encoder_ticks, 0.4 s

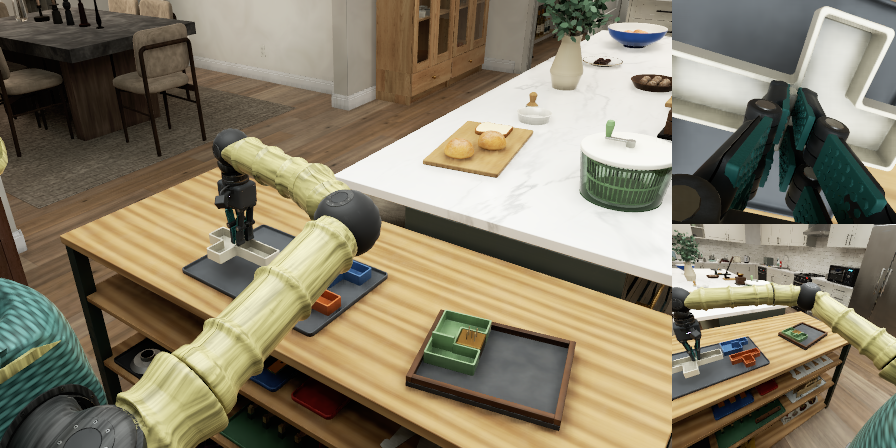R joints 104 10 82 79 104 87 -104, 797 147 107, 0 0 -100, 15 99 0, 6. Torso joints 506. Camera -224 -735 846, 76 45 -47, 50 -86 -2
3229,2166,2979,2942,3234,3042,860,6,506

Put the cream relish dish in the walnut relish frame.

3249,2210,2978,2984,3248,3045,947,0,506
